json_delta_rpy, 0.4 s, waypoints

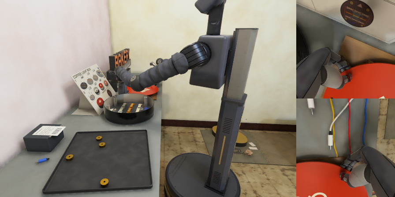R 614 -252 34, 17 77 -61, -11 -60 -79, 2, tips 15 37 124, 24 55 126, 6 55 125, -9 41 57, -21 40 52. L 643 57 33, 2 -79 -61, -1 -61 79, 2, tips 15 -37 124, 24 -55 126, 7 -54 125, -10 -41 58, -22 -41 53. Base. Camera -214 1023 504, 52 -77 -37, -83 -56 0

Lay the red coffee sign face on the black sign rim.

{"right": {"position": {"x": -0.3, "y": 0.0, "z": 4.9}, "rotation": {"roll": -0.1, "pitch": -0.1, "yaw": 0.0}, "grip": 0.00, "thumb": {"thumb_x": 1.2, "thumb_y": 12.0, "thumb_z": -3.8}, "index": {"index_x": -1.9, "index_y": -8.2, "index_z": -3.1}, "middle": {"middle_x": -0.5, "middle_y": -5.4, "middle_z": -2.7}, "ring": {"ring_x": -0.6, "ring_y": 2.7, "ring_z": -1.7}, "little": {"little_x": 0.0, "little_y": 1.0, "little_z": -1.0}}, "left": {"position": {"x": -0.3, "y": 0.2, "z": 3.9}, "rotation": {"roll": 0.2, "pitch": -0.1, "yaw": 0.0}, "grip": 0.00, "thumb": {"thumb_x": 1.1, "thumb_y": -12.3, "thumb_z": -4.0}, "index": {"index_x": -1.9, "index_y": 8.5, "index_z": -3.0}, "middle": {"middle_x": -1.2, "middle_y": 7.1, "middle_z": -3.7}, "ring": {"ring_x": -0.9, "ring_y": -2.8, "ring_z": -2.2}, "little": {"little_x": -0.1, "little_y": -1.3, "little_z": -1.7}}}
